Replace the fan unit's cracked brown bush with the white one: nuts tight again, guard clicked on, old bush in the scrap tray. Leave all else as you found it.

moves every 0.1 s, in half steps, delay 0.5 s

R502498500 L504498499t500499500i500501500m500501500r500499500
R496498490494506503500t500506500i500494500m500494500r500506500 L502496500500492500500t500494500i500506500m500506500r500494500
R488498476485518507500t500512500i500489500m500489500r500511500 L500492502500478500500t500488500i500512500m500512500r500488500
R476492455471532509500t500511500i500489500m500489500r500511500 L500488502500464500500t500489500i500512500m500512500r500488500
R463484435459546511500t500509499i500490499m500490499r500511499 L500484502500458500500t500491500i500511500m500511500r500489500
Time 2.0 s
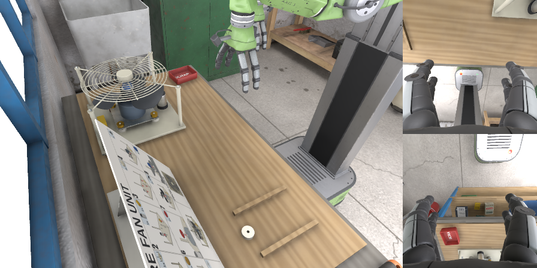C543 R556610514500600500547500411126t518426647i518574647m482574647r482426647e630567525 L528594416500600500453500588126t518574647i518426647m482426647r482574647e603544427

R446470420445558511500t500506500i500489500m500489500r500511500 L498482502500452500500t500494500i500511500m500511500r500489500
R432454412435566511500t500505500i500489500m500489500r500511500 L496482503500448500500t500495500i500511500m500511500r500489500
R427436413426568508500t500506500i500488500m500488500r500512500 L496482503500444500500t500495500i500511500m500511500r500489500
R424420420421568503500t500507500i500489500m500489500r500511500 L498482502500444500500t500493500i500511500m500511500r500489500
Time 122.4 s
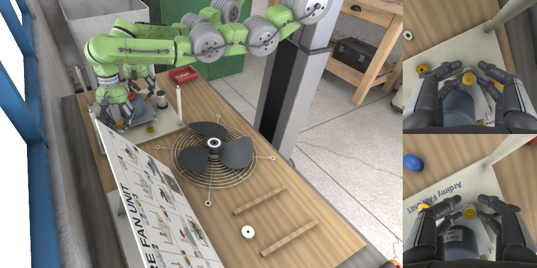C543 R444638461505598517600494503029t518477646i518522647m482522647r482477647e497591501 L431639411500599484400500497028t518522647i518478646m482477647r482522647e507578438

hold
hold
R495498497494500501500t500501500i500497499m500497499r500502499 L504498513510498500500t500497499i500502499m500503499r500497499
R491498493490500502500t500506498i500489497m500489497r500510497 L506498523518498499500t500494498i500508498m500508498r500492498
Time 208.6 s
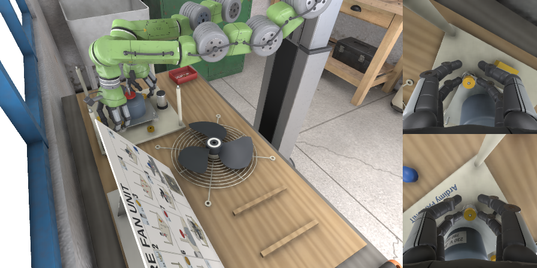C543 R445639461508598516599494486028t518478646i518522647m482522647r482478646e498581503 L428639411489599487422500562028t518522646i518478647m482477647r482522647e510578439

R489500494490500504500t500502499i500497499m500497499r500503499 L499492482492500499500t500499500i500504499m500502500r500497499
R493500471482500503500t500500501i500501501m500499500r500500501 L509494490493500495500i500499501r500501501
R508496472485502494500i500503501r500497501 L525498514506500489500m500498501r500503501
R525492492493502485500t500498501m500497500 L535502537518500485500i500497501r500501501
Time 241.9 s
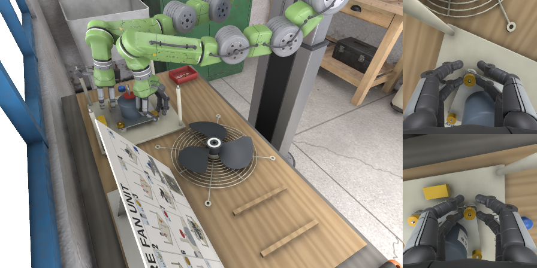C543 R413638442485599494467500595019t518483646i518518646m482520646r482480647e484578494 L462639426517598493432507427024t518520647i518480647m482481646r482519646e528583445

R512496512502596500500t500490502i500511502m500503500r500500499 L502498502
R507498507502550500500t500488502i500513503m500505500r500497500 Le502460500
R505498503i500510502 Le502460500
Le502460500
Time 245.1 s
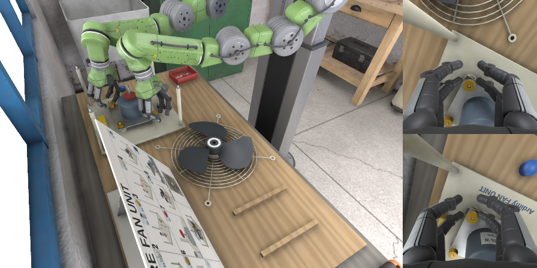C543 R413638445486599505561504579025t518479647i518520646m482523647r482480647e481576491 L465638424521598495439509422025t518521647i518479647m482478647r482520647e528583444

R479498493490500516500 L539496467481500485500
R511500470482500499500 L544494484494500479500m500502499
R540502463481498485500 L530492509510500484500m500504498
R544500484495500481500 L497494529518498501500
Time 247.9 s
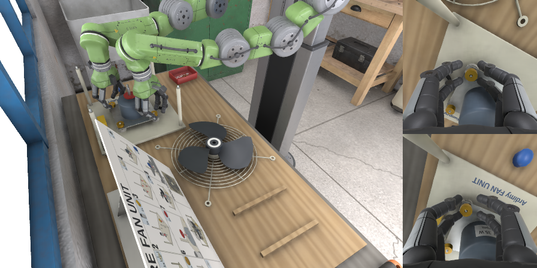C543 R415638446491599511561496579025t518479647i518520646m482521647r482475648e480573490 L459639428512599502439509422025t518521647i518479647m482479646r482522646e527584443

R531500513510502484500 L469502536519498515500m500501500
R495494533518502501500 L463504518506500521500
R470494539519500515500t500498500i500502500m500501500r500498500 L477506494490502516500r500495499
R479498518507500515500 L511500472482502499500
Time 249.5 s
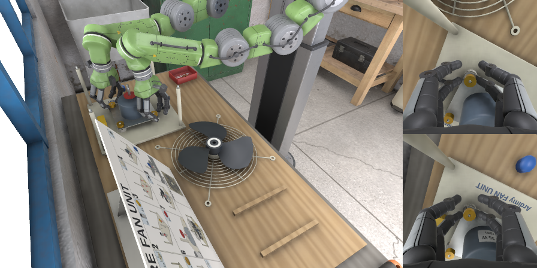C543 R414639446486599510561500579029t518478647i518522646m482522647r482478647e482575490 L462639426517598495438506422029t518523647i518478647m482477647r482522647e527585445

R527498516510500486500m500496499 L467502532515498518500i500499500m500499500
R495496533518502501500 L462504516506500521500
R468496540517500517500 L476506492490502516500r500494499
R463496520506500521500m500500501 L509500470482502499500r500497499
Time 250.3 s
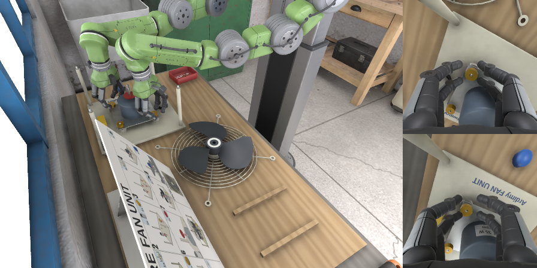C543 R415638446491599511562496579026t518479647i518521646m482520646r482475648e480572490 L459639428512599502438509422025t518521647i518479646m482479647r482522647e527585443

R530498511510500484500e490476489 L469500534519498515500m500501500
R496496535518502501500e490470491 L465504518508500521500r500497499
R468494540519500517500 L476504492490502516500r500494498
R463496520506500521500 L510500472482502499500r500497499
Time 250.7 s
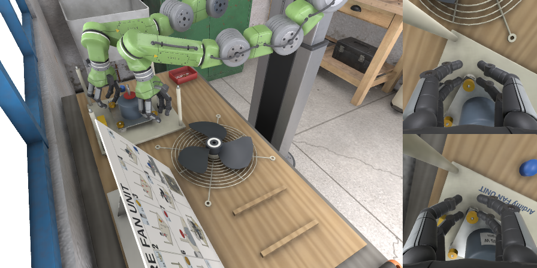C543 R412638445486599505561504579026t518479647i518521646m482523648r482479647e481576491 L465638424520598495439509422025t518521647i518479646m482478647r482521647e528585444

R477498494490498516500 L537494467481502485500r500499500
R510500472482498499500 L544494484493500481500
R541502465481500485500 L530492509510498484500m500505499
R546500484495500481500 L497496529518498501500m500502500
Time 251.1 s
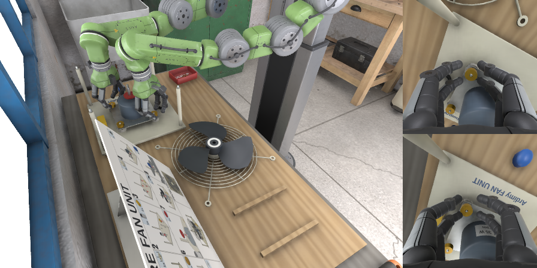C543 R415638446491599511562496579026t518479647i518521646m482520647r482475648e480573490 L459639428512599503439509422025t518521647i518479646m482479647r482522647e527585443

R530498511510500484500 L469500534519498517500
R495496533518502501500 L465504518506500521500r500497499
R468494540519500517500 L477504494490502516500r500495499
R463494522506500521500 L510500472482502499500r500498499
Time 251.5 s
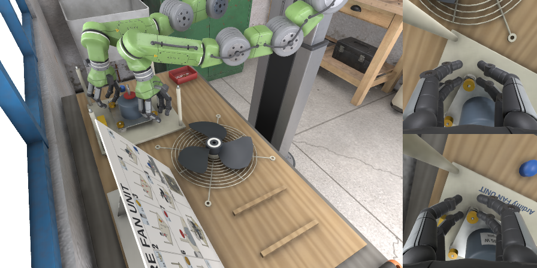C543 R411638446485599507561504579026t518479647i518521646m482521647r482479647e481575491 L464638424519598494438507422025t518521647i518479646m482478647r482520647e528584444

R477498494490500516500 L537496467481500483500
R509500470482498499500 L544494484494500479500m500502499
R540502463483498483500 L532492509510500484500m500505498
R544500484494500479500 L499496529518498501500m500502499
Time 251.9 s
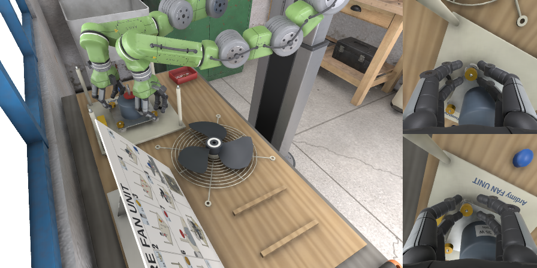C543 R415638446491599511562497579026t518479647i518521646m482521647r482476648e480573490 L459639428512599502438509422025t518521647i518479646m482480647r482522647e527585443

R530498511510502486500 L469500534519498517500
R498498535518502501500 L463504518506500521500
R468494540517500517500 L477504494490500516500r500495499
R461494523506498521500 L510500472482502499500r500498500
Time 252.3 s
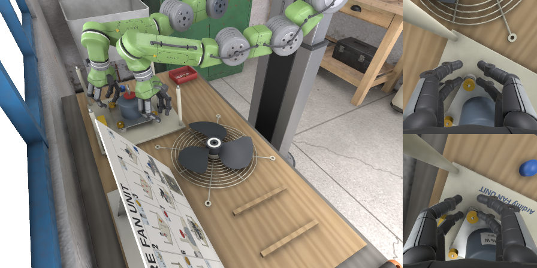C543 R412638445486599505561504579026t518479647i518521646m482523647r482479647e481575491 L465638424521598495439509422025t518521647i518479646m482479647r482520646e528584444

R477498494490498516500 L537496467481502485500
R511498470482500499500 L544494484495500481500m500502500
R540502463483500485500 L532494509510498484500
R544500484495500481500 L499496529518498501500e489482496
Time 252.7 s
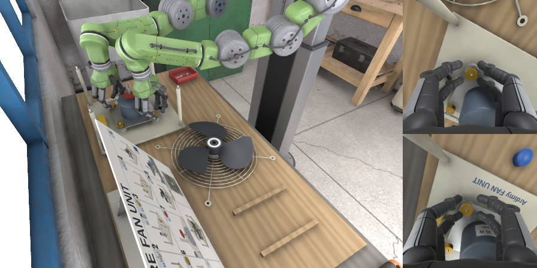C543 R415638446492599511562496579026t518479647i518521646m482521647r482475648e480573490 L459639428512599502438509422025t518521647i518479646m482480646r482522646e527585443

R530498511510500484500 L469500534517498515500e495498497
R496496535518500501500 L463502518506500521500
R468496540517500517500 L475504494490502516500r500494499
R461494521506500521500 L508500472482502499500r500497499
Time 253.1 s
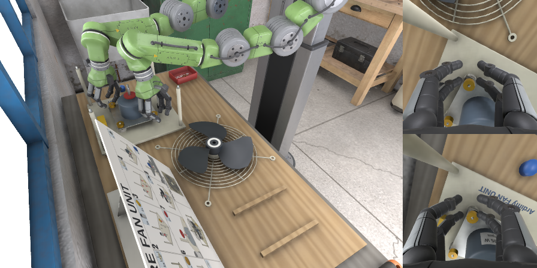C543 R412638445486599505562505579026t518479647i518521646m482523647r482479647e481576491 L465638424521598495439509422025t518521647i518479646m482479647r482521647e528585444

R477498494490500516500 L539496467481500485500r500499500
R511498470482498499500 L544494484495500481500
R541500465483498485500 L532492509510498484500r500501500
R544500484494500479500 L497494529518498501500
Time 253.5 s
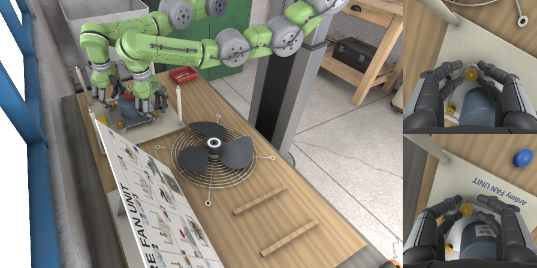C543 R417638445493599510561496579026t518479647i518521646m482521647r482478647e480573490 L460639428513599503439511422025t518521647i518479646m482479647r482523647e527584443

R530500511510502484500 L469500534519498517500
R498496535518502501500 L463504518506500521500r500496499
R468494540517500517500 L476506492490502516500r500494499
R461494521506498521500 L510500472482502499500r500497500
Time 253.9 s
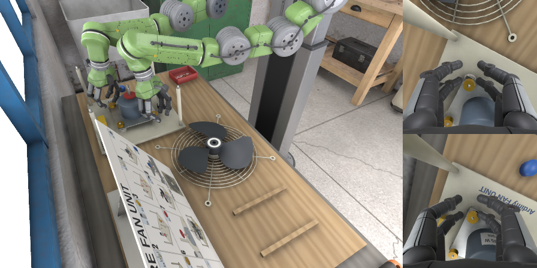C543 R411638446485599506561504579026t518479647i518521646m482521647r482479647e481576491 L464638424519598494438507422025t518521647i518479646m482478647r482520647e528583444

R477498494490498516500 L539496467481500483500r500499500
R511498470482500499500 L544494484494500479500
R541502465483500485500 L532494509510500484500m500505499r500501500
R544500484495500481500 L497494529518498501500m500502499
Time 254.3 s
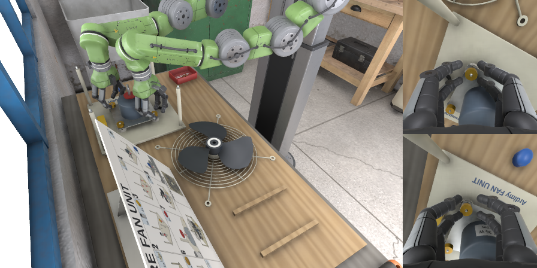C543 R415638446491599511562496579026t518479647i518521646m482521647r482475648e480573490 L459639428512599502438509422025t518521647i518479646m482479647r482522647e527585443

R530500511510500484500 L469500534519498517500
R495496533518500501500 L463504518506500521500r500497499
R470496541519500515500t500499500i500502501m500501500r500498500 L477506494490502516500m500499500r500494499
R479498520507500515500 L510500472482502499500r500498499
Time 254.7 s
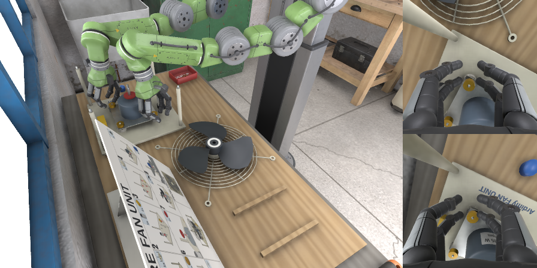C543 R412638445486599505562504579026t518479647i518521646m482523647r482479647e481576491 L465638424521598495439509422025t518521647i518479646m482478647r482520647e528584444

R503504491495500507500t500499500i500501500r500503499 L535496468481500485500t500502500i500499500m500498500r500501500
R511502482492500503500m500501500r500503499 L528498487490500488500
Rr500503499 L508500513500500498500
Rr500501500 L499500518504500501500m500502500
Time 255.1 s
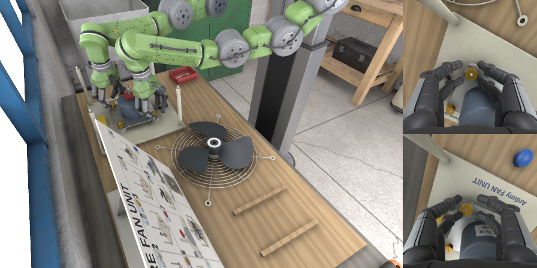C543 R415638446491599511561496579026t518479647i518521646m482521647r482476647e480573489 L459639428512599502438509422025t518521647i518479646m482480646r482522647e527585443

L499500508
hold
R505498503
hold
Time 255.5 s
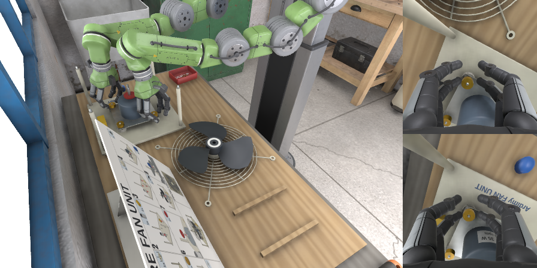C543 R414639446486599510562501579028t518478647i518522647m482522647r482477647e481575490 L463639424517598493438505422028t518522647i518478646m482477646r482522646e528585444

R502496502t500501500m500499500r500501500 L506496499t500499500r500499500
R494494501496500503500t500504499i500495499m500494499r500506499 L513494494501500496500t500495499i500505499m500506499r500494499
R490494500494500503500t500501500i500499500m500498500r500501500 L523492490503500491500t500498500i500501500m500501500r500499500
R506496487489498496500 L523492494505500491500
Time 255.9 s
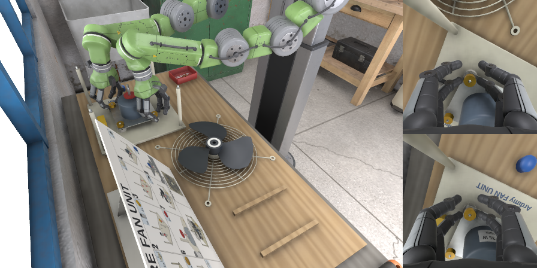C543 R414639445486599510562501579028t518478647i518522646m482522647r482478647e482575490 L462639426517598495438506422028t518523647i518478646m482478647r482522647e527585445

R525496478486498488500 L515494506507498493500
R533500492495500485500 L490498522513498506500t500501500e493492495
R525500516510502488500 L467502532515498518500
R498496535518502501500 L462504516506500521500
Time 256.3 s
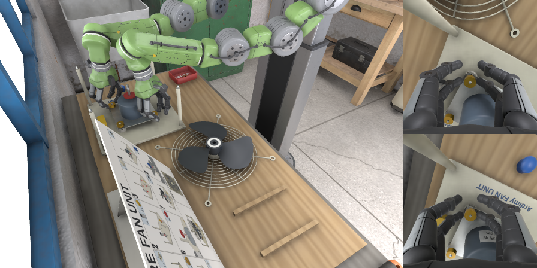C543 R413638445486599509562502579026t518479647i518521646m482521647r482479647e481576490 L463639425518598495438507422026t518521647i518479646m482479647r482521646e527584444

R470494539519500515500 L476504492490502516500r500494499
R461494521506498521500 L509500470482502501500
R477500494492498515500r500506499 L539496467481502485500r500499500
R509500470482500501500r500503499 L544494484494500479500
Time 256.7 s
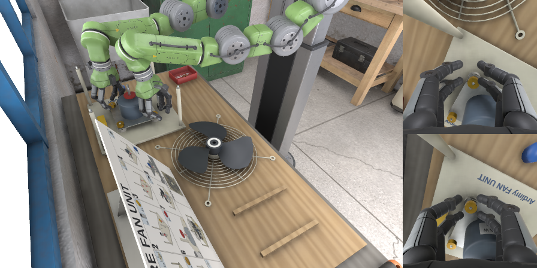C543 R416638443492600503561502579025t518479647i518521646m482521647r482480647e481575491 L465638426521598500439513421025t518520647i518480646m482480647r482524647e527582443

R538502463481500485500r500501500 L530494511510498484500m500505499
R546500484494500479500 L497494531518498501500m500502500
R530498511510500484500 L469500534517498517500
R497496533518500501500 L462504516506500521500
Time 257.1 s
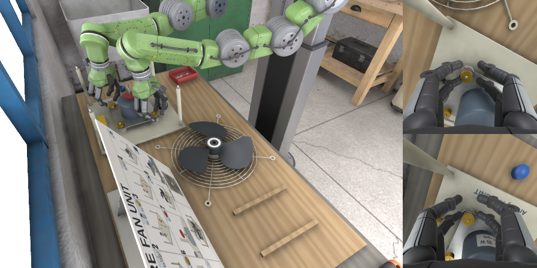C543 R411638448485598511561500579025t518479647i518521646m482521647r482478647e480574490 L461638425514599496438505422025t518521647i518479646m482475647r482520647e528585444

R468494540519500517500 L476506492490502516500r500494498
R461494523506500521500 L510500472482502499500r500498499
R477498496490500516500r500505499 L539496467481500485500
R509500470482500501500r500502499 L544492484494500479500
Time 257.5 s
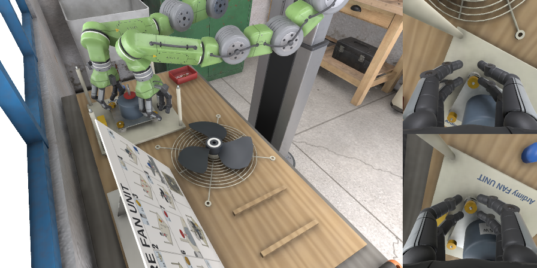C543 R416638443492600503562502579025t518479647i518521646m482522647r482480647e481575490 L465638426521598500439513422025t518521647i518479646m482479647r482524648e527582443

R540502463483498485500 L530492509510500484500
R546500484494500479500e493478495 L497496529518498501500m500502499
R530498511510500484500 L473502535517498515500t500502500i500498500m500499499r500502500
R495496533518500501500 L481504517502500512500r500499500
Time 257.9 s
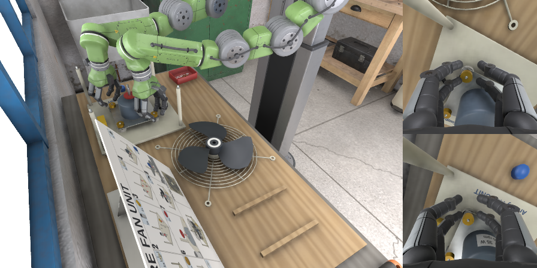C543 R411638448485598512562500579025t518479647i518521646m482521647r482478647e480574490 L461639425514599495438505422025t518521647i518479646m482476648r482520646e528586444

R468494540517500517500 L501504492484496501500t500501500m500498500
R463496522506500521500 L511502490483464497500r500497500
R477500496490500516500 L511500502491430497500
R509498470482498499500 L510500509498412500500r500499500
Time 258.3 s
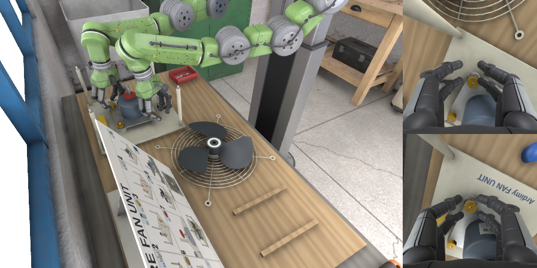C543 R417638443494600505562500579025t518479647i518521646m482521647r482480646e481575490 L464638427519598502439513422025t518521647i518479646m482480647r482525647e527583443

R539502465483500485500 L508498509500408500500t500497500i500502500m500502500r500497500
R544500484495500481500 L506498511502406500500t500495500i500505500m500504500r500495500
R532498511510500484500 L504498510502414500500t500495500m500504500e502512489
R497496533518500501500 L503500508500444500500t500495500i500505500m500504500r500499500e503508493
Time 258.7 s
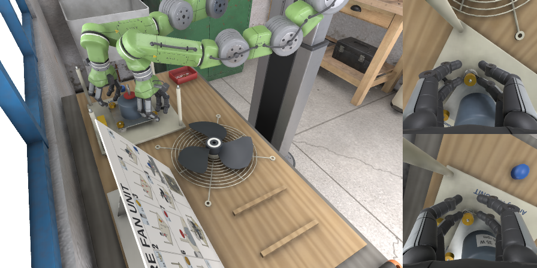C543 R411638448485598512562500579025t518479647i518521646m482521647r482479646e481573490 L462639427517598498453506412029t518522647i518478646m482478646r482522647e527585444

R468494538517500517500 Lt500499500i500502500m500501500r500499500e500502498
R463498520506500521500r500501500 Lt500494498i500509497m500510497r500489496
R477502494492500515500r500503500 L502498502500508500500t500486494i500520491m500523491r500477490
R509500470482500499500r500501500 L503498495500550500500t500479489i500529484m500533483r500467482
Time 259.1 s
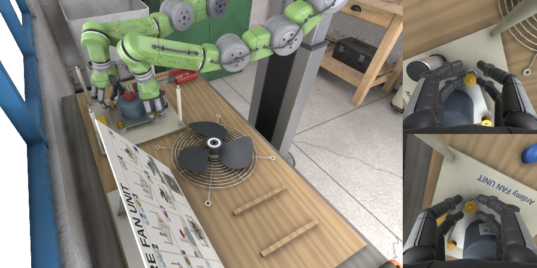C543 R416639443492600504562502579025t518479647i518521646m482522647r482479646e481575491 L463639429516598507510506401024t518520647i518479646m482479646r482520647e528588442

R539502465481500485500 L504496489500594500500t500485492i500521489m500530485r500468484
R546500486494500479500 L502496486500618500500t500493496i500510495m500524489r500474488
R531498513510500484500 L498496486500624500500t500501500i500500501m500514495r500483494
R497494533518500501500 L494496487500624502500t500508502i500490504m500504499r500493498
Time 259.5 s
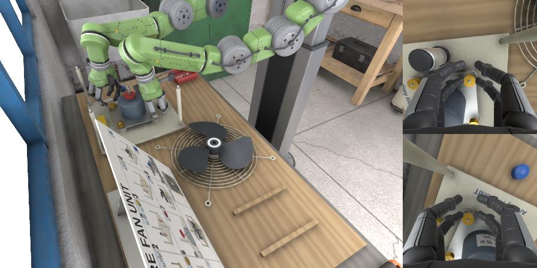C543 R411638448484598512562501579025t518479647i518521646m482521647r482479646e481573490 L463639430514598511534506406010t518513646i518487645m482481646r482518647e529590442

R470494539519500517500 L492496491500616502500t500508503i500489504m500502499r500495499
R465496520506500521500 L497498494500574500500t500504501i500494502m500507497r500491497
R479502493490500516500r500504500 Lt500497499i500504498m500513495r500485495
R509500470482498499500r500502500 L502498502500506500500t500498499i500502499m500509497r500489496
